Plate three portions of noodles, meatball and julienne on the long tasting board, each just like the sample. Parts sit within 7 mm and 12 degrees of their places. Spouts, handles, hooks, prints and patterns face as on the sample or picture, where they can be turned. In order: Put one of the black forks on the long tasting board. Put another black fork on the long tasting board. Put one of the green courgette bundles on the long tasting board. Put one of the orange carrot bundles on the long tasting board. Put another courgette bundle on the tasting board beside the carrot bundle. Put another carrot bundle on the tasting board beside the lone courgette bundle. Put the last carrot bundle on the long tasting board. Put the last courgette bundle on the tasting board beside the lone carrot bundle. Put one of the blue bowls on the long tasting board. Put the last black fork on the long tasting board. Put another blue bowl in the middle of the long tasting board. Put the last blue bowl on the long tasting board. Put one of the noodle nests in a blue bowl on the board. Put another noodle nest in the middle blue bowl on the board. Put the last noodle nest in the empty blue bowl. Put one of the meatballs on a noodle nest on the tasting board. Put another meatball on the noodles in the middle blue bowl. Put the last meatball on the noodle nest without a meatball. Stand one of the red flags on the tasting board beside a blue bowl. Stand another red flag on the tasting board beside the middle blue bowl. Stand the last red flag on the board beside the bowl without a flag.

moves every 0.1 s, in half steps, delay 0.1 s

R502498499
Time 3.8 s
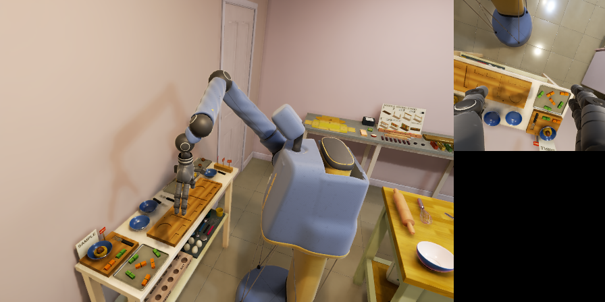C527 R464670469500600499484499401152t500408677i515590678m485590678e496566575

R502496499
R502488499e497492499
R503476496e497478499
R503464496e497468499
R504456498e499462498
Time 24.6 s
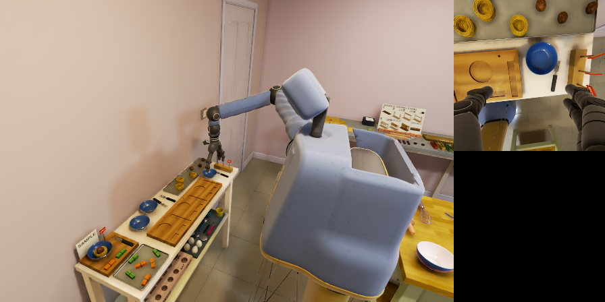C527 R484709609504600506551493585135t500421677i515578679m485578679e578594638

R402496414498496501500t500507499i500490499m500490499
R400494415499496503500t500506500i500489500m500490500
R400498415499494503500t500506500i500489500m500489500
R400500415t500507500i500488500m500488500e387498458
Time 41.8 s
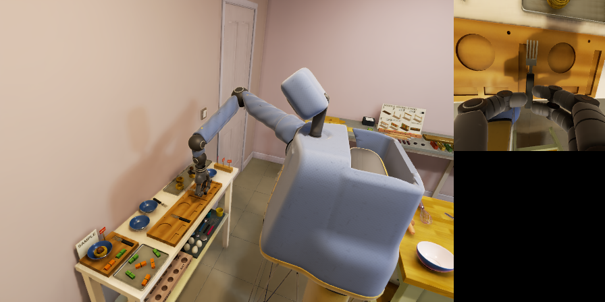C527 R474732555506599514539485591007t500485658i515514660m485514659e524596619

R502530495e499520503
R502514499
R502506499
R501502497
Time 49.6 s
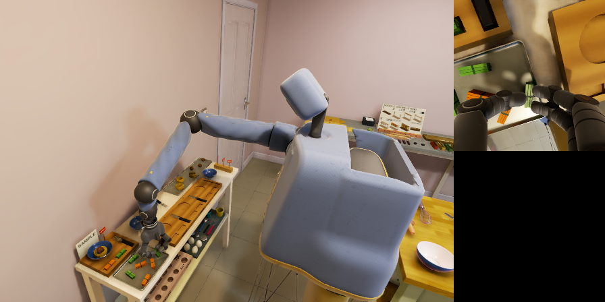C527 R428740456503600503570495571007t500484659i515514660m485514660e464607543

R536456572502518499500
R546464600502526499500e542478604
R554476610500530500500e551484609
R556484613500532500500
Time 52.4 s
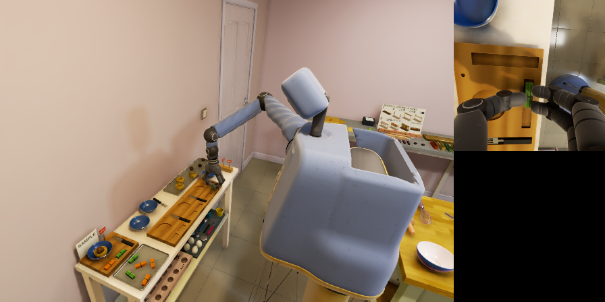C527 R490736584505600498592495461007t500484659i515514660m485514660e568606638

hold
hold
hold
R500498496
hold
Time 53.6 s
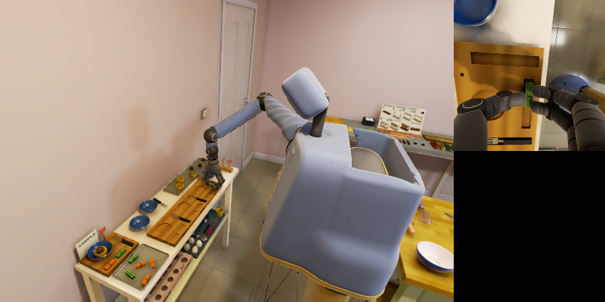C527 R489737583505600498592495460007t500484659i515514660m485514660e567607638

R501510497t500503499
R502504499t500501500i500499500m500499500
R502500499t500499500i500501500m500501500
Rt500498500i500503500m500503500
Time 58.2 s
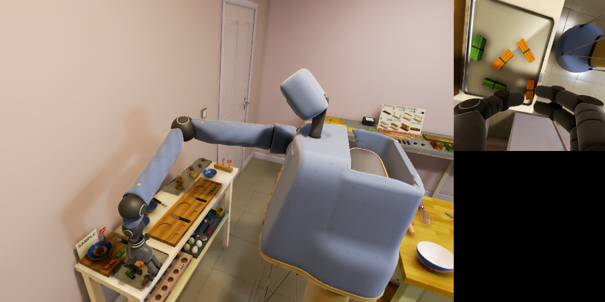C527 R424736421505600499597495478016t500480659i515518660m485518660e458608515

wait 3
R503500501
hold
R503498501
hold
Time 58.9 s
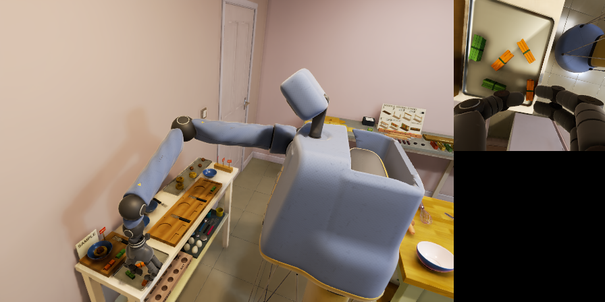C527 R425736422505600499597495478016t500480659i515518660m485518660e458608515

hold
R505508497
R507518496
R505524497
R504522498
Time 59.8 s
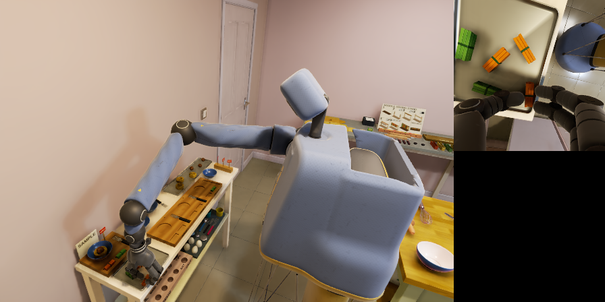C527 R425743421505600499597495478016t500480659i515518660m485518660e458613514

Rt500506500i500495500m500495500
Rt500507500
Ri500494500m500494500
Rt500501499i500498499m500494499
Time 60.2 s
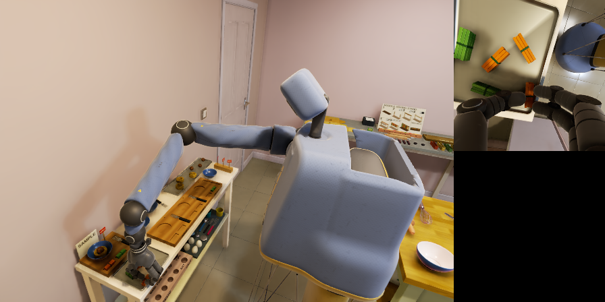C527 R425743421505600499597495478008t500484660i515515661m485515661e458613514

Rt500501498m500498498
Rt500503497i500497498m500497498
Rt500504497m500498498
Rt500505497m500497498
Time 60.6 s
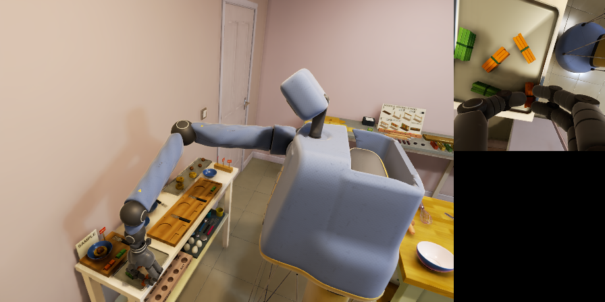C527 R425743421505600499597495478008t500483659i515514660m485514661e458613514

hold
hold
R503480501
R505460509
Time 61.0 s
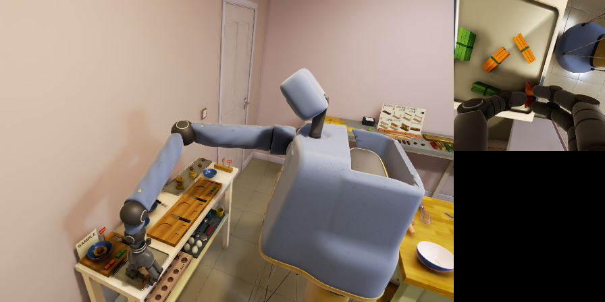C527 R425742421505600499597495478008t500484659i515514660m485514661e458612514

R514450540502504499500
R526450574502508499500e513462579
R537464603500510500500e521470611
R541478619500510500500e528480625
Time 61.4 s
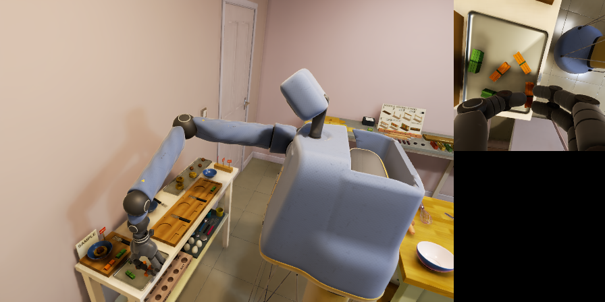C527 R429733432504600499597496474008t500484659i515514660m485514661e461605530

R542492625499510498500e534492623
R543498622501510497500e538496618
R541498619501512497500e544496617
R540502613502510499500e547500609
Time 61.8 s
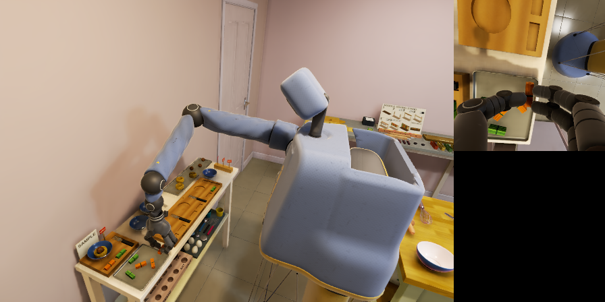C527 R438731459504600498594495467008t500484659i515514661m485514661e469603556

R534502598502508499500e543500588
R526506574502508499500e535502570
R515512542
R508516516
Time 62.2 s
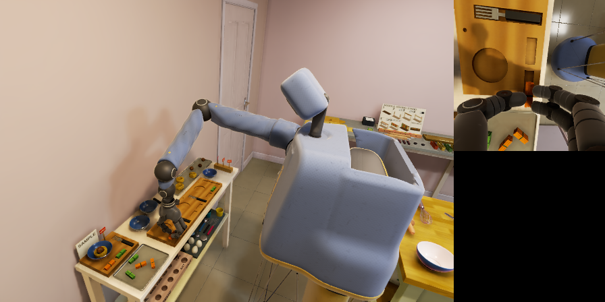C527 R444733478504600498592495461008t500484659i515514661m485514661e476603571

R503514501
R501508497
hold
hold
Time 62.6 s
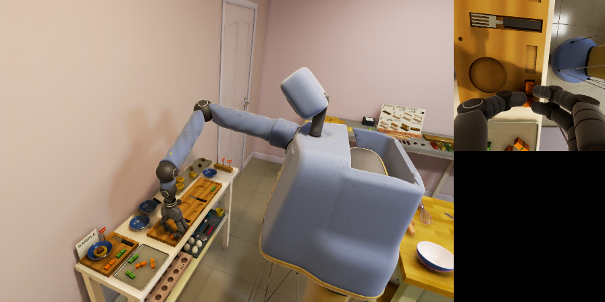C527 R445735479505600498592495461008t500484659i515514661m485514661e476605571

hold
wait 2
R500498496
hold
hold
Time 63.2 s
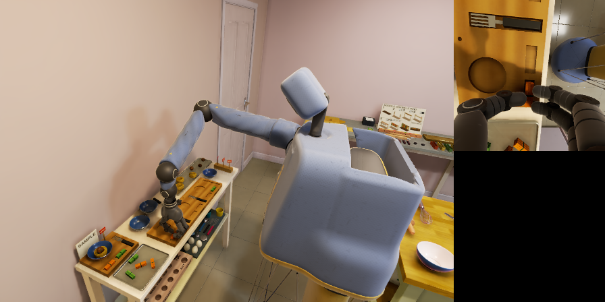C527 R445735479505600498592495461008t500484659i515514661m485514661e476605571

R501498497
hold
R501500497
R502508495
R501514493
R501516493t500504498i500496498
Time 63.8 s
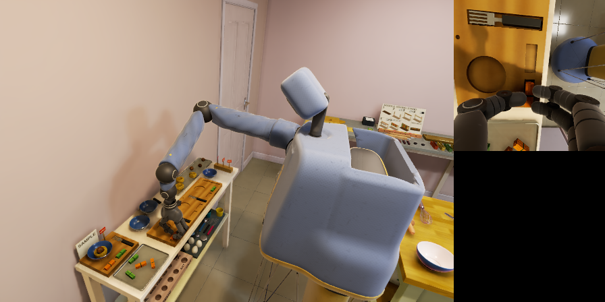C527 R445737478505600498592495461008t500484659i515514661m485514661e476606570

R500512496t500503499i500497499
Rt500501500i500499500m500499500
R502500499t500499500i500501500m500501500
Rt500498500i500503500m500503500
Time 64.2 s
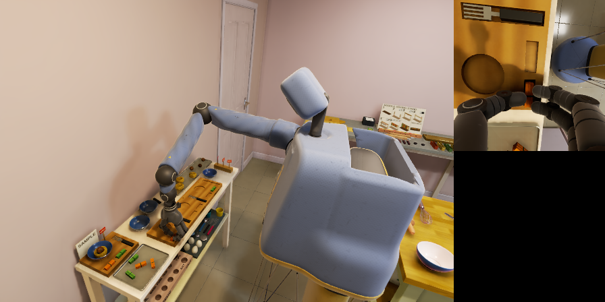C527 R444739478505600498592495461008t500483659i515514661m485514661e475607570

Rt500496500i500504500m500504500
Rt500497500
hold
Ri500501499
hold
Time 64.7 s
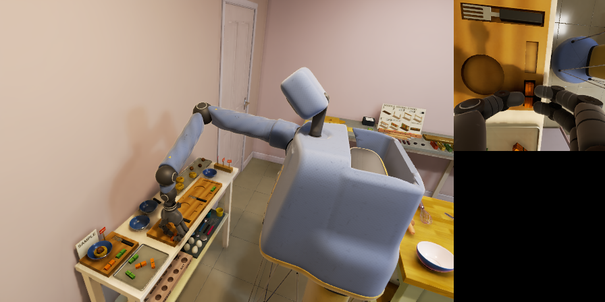C527 R445739478505600498592495461016t500480659i515518660m485518661e476607570

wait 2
R501480497500498500500
R497460490500494500500
R478450467500476500500
R458454438500456500500e470460435
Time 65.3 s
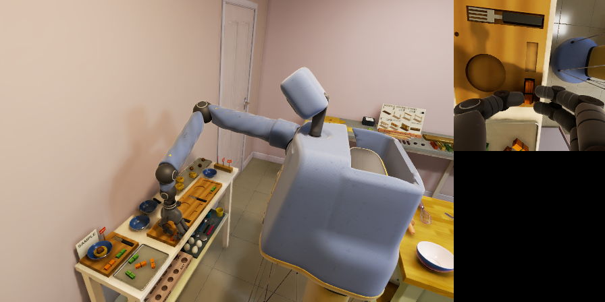C527 R444734477504600498593495465016t500480659i515518660m485518661e475603568

R444466416500440500500e458460400
R437480407500432500500e457468389
R436490405500430500500e459480386
R435494408500430500500e465482383
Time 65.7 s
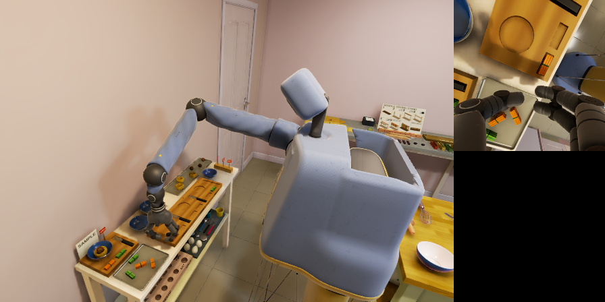C527 R431728460506600500599494509016t500480659i515518660m485518661e466595545

R437498407500428500500e470484380
R437500407499428503500e475486377
R438504409499432503500e482488376
R440510414499436503500
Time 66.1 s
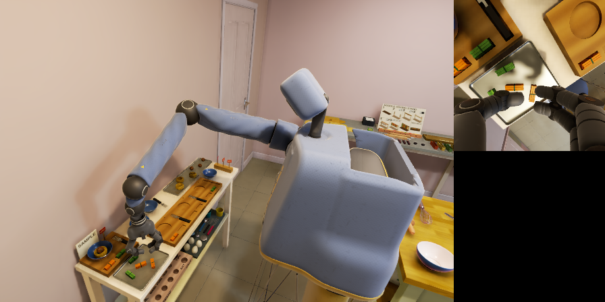C527 R417728441505600503581494558016t500480659i515518660m485518661e460592518

R450518427499446503500e490516405
R462520446499458503500e491540441
R480524472499476503500e493546474
R495522491498490501500
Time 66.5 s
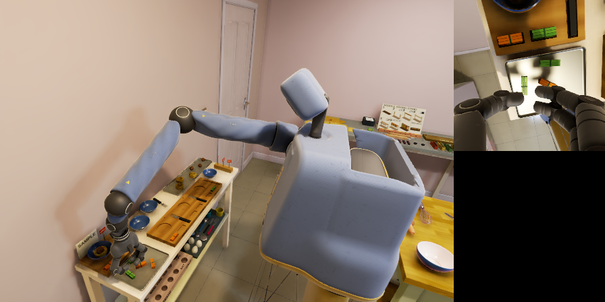C527 R407732426504600505555494583016t500480659i515518660m485518661e458597503

R502514499
R503506501
hold
hold
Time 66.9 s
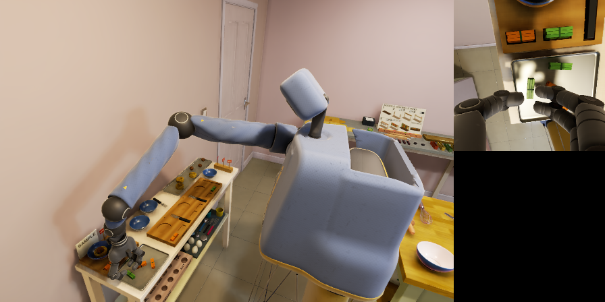C527 R407736426503600504554495584016t500480659i515518660m485518661e458599502

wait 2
R503498501
R504498503
R504498503
hold
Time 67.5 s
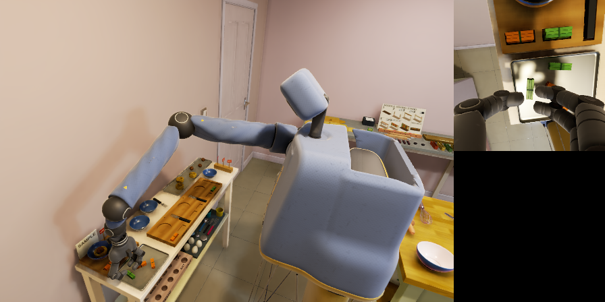C527 R407736426503600504554495584016t500480659i515518660m485518661e458599503

hold
R504508503
R505518504
R502522504e497526504
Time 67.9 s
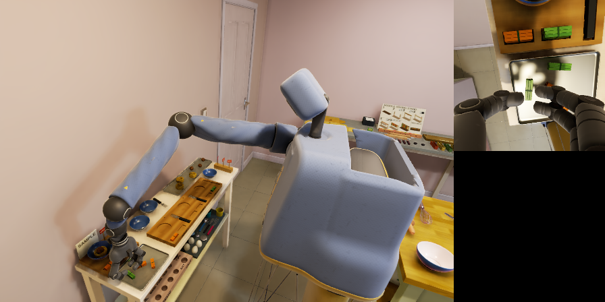C527 R407738427503600504554495584016t500480659i515518660m485518661e458600503

R501520502501500502500e497536506
R502520499e497540506
R502516499e498534501
R502506499e499524503
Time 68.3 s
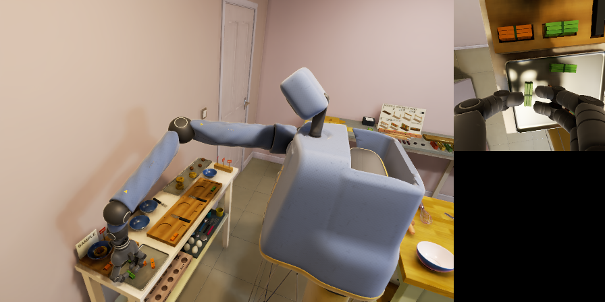C527 R407742427503600505554495584016t500480659i515518660m485518661e457607505

Re499508503
hold
Rt500505499i500496500m500495499
R502500499t500506499i500495500m500494499
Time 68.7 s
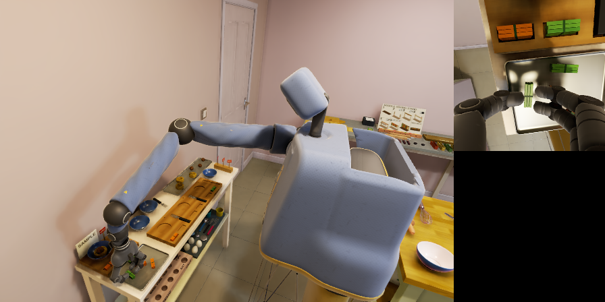C527 R407743427503600505554495584014t500481659i515518660m485517660e457608505

Rt500505500
Rt500501500i500495500m500499500
Rt500500499i500500499
Rt500502498i500499499m500498499
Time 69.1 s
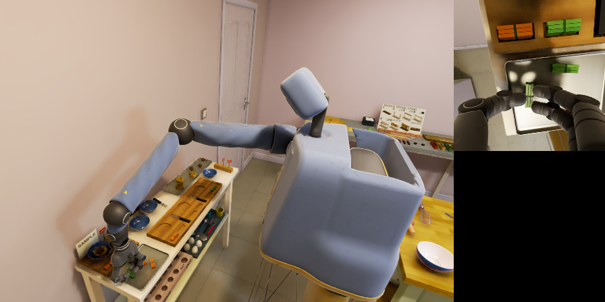C527 R407743427503600505554495584008t500484659i515514660m485514660e457608505

Ri500498498m500497498
Ri500498499
Rt500503498i500497499
Rm500497499
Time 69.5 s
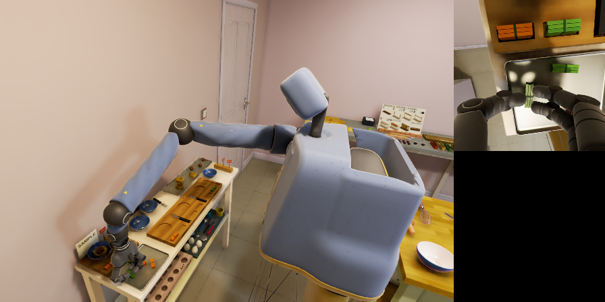C527 R407743427503600505554495584008t500484658i515514660m485514660e457608505

hold
R503494501
R503480501
R506464506500504500500
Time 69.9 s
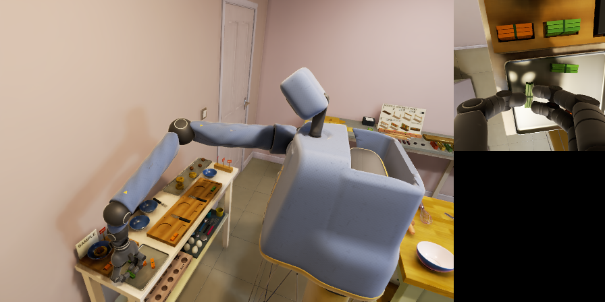C527 R407741427503600505554495584007t500484658i515514660m485514660e457607505

R520452530500518500500
R540452558500536500500
R556460584500550500500
R566474598499558498500
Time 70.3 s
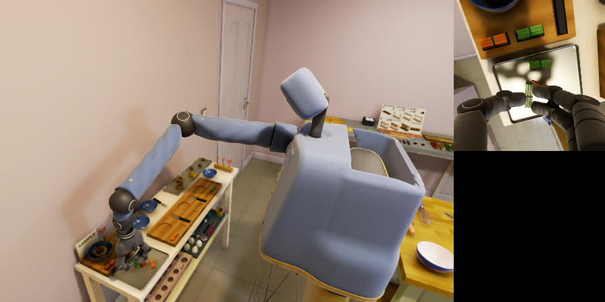C527 R414732438503600504572495569007t500484658i515514660m485514660e459602522

R569486604499562498500e527494628
R569494604501562497500e532478615
R571496603501562497500e537486612
R570498601501562497500e542506618
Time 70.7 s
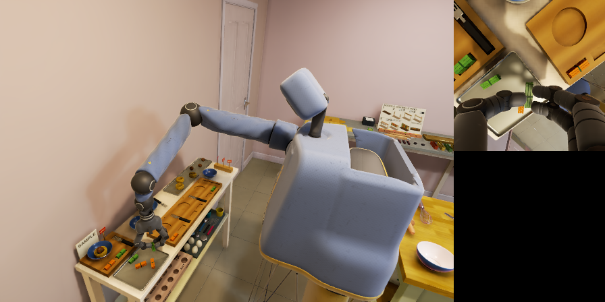C527 R429730460504600501595496531007t500484658i515514660m485514660e466599548

R571500603501562497500e550522623
R568500602501562497500e555520620
R565502597501560497500e557520608
R560504588501554497500e558516596
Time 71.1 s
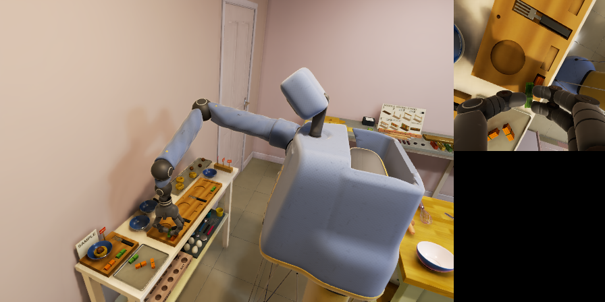C527 R443731482504600499599495486007t500484658i515514660m485514660e478602574

R551508570502544499500
R539510552502534499500
R521514527502518499500
R506516508501506497500
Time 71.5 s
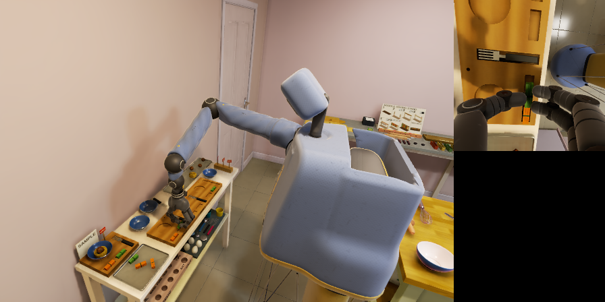C527 R452733494504600498592495461007t500484658i515514660m485514660e487606586

R499512498
hold
R503500496
R504498498
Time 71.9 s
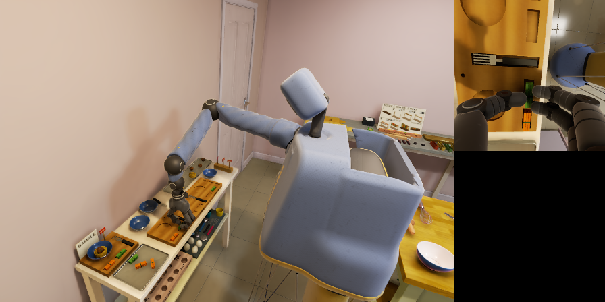C527 R451735494505600498592494461007t500484658i515514660m485514660e486607586

hold
hold
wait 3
R499498494
hold
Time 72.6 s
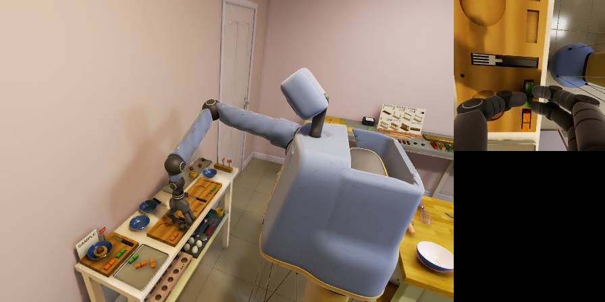C527 R452735494505600498592494461007t500484658i515514660m485514660e486607586

hold
hold
R501506497501502502500
R500514496501504502500
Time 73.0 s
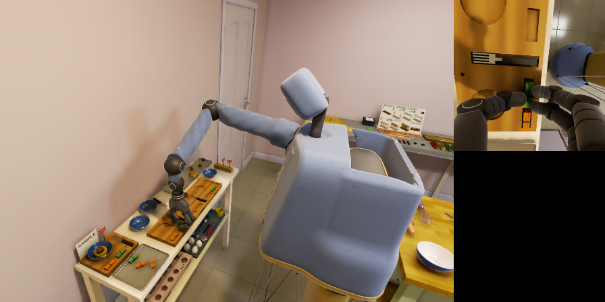C527 R451736494505600498592495461007t500484658i515514660m485514660e486608586

R500516496
R500512496t500503499i500498499
R501506497t500501500i500499500m500499500
Rt500499500i500501500m500501500
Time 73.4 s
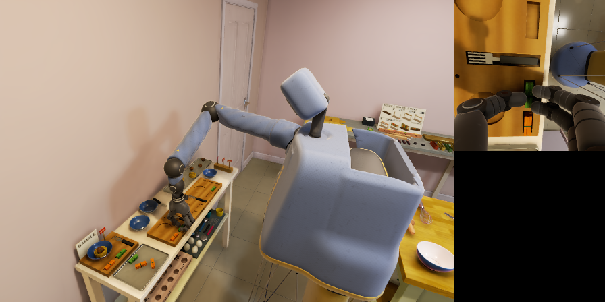C527 R451739494505600498591495459007t500484659i515514660m485514660e486610585

Rt500497500i500502500m500503500
Rt500496500i500504500m500504500
Rt500498500m500504500
Rt500499500
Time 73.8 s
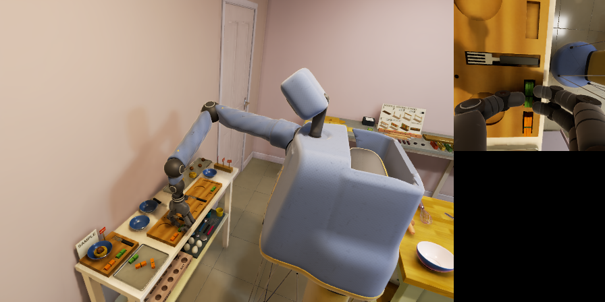C527 R451739494504600498591495459014t500481659i515517660m485517660e486610585

Rm500501500
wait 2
R501480497
R498462492500502500500
R480452467500510500500
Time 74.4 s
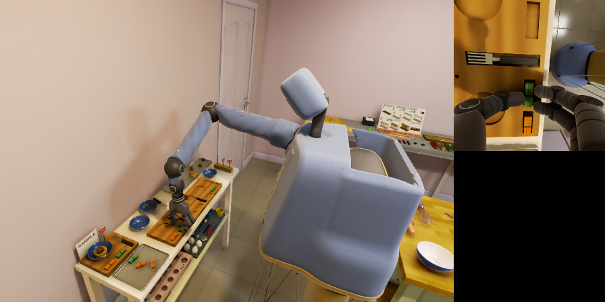C527 R451737494504600498591495459015t500480659i515518660m485518660e486608586

R464454440501520502500e468476453
R445464414504528503500e450482423
R436478401504532503500e441464398
R433490395504534503500e442472391
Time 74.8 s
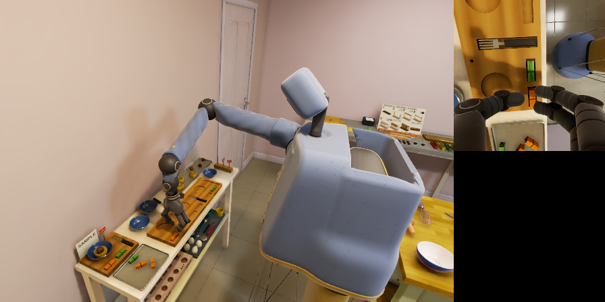C527 R442729480503600498584497445015t500480659i515518660m485518660e476602570

R429490397502534504500e449492396
R434500397502534504500
R435502399503534505500
R437508402503532505500e462510391
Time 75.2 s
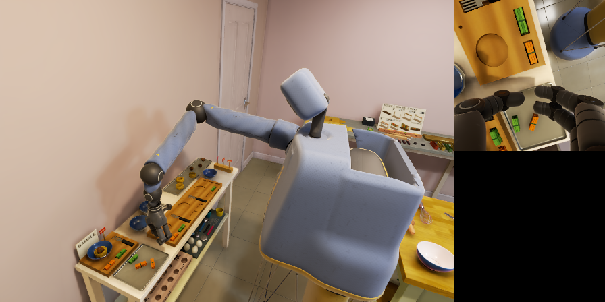C527 R427728458502600500567499426015t500480659i515518660m485518660e465603547

R439512408502530504500e468490385
R453518425502524504500e477500406
R468524449502516504500e485522438
R484524474499508503500
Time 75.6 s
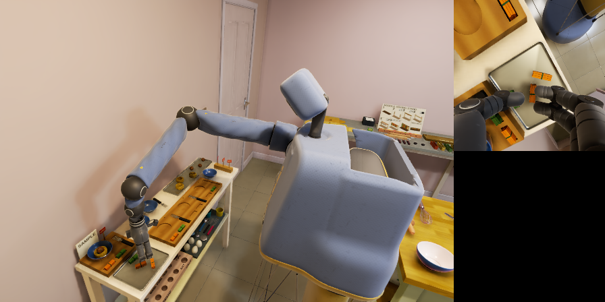C527 R415731441500600502551501414015t500480659i515518660m485518660e460603527

R496520493499504503500
R503512501
R503504501
R502500499
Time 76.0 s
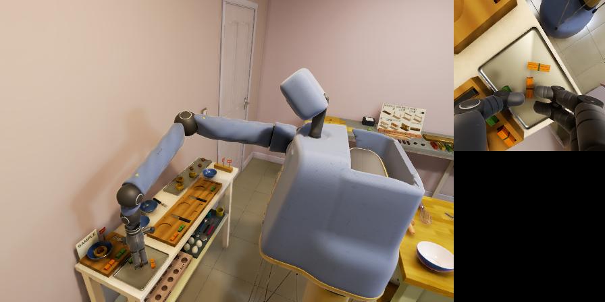C527 R413735439499600502548502412015t500480659i515518660m485518660e460606525

hold
hold
hold
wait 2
R502498499
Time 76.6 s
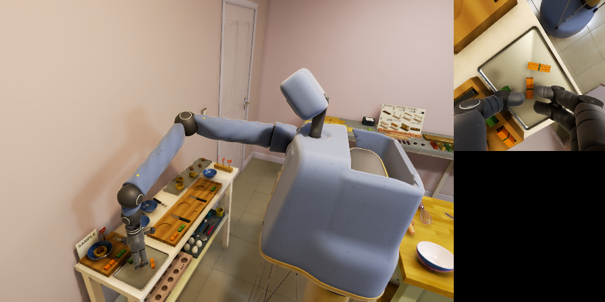C527 R413736439499600501548502413015t500480659i515518660m485518660e460606526

R503498501
hold
hold
hold
R504508498500494500500
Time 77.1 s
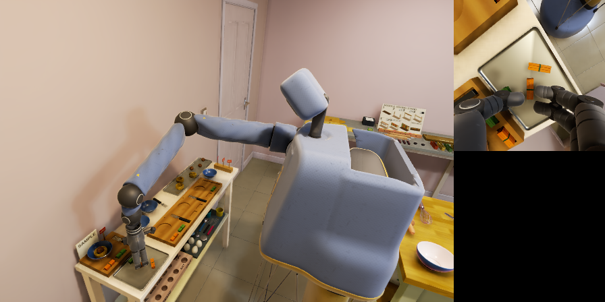C527 R414736440499600501549502413015t500480659i515518660m485518660e460606526

R506518499500490500500
R504522500500492500500
R502522499500496500500
R502520499
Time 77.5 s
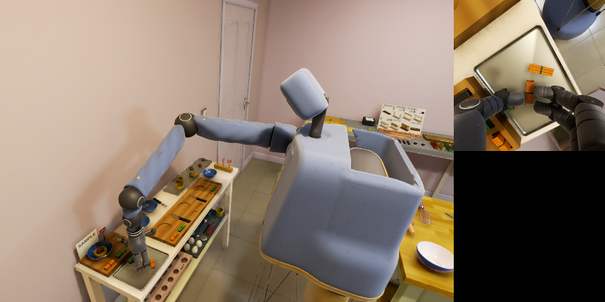C527 R414740440499600501553502415015t500480659i515518660m485518660e459609526

R504516498
hold
hold
Rt500505500i500496500m500496500
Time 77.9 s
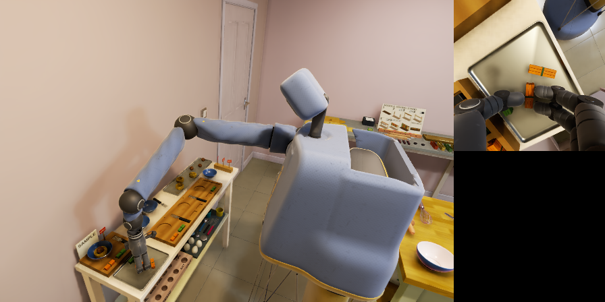C527 R414742440499600501553502415015t500480659i515518660m485518660e459610525

Ri500495500m500495500
Rt500505500i500495500m500495500
Rt500504500i500495500m500495500
Rt500500499i500499499m500499499
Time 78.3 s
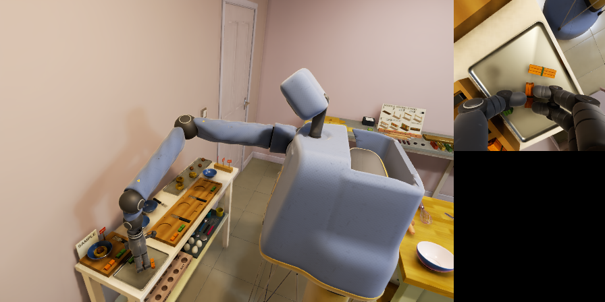C527 R414742440499600501553502415008t500484660i515514661m485514661e459610525

Rt500502497i500498498m500498498
Rt500503497
Rt500505497i500497498m500497498
Rm500497499
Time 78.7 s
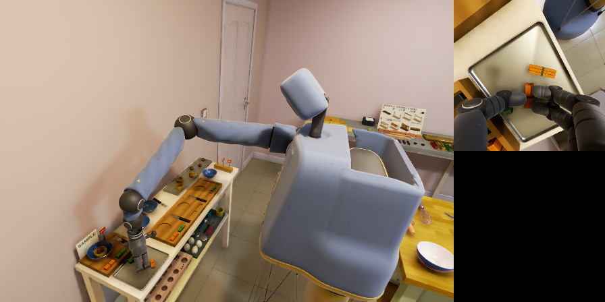C527 R414742440499600501553502415008t500483659i515514660m485514660e459610525

hold
hold
R503480501
R506462508500498500500
